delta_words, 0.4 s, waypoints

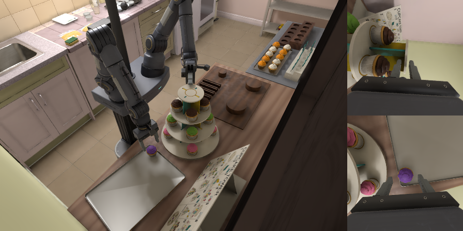R -154 897 644, 11 99 -13, -77 1 -63, 69. L 50 674 818, -4 2 -100, -1 -100 -2, 22. Base. Camera 988, -3 73 68, 100 4 0

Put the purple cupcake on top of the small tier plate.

R away 1 tipaway 0 L up 31 away 60 tipaway 0 open 9 B500500500
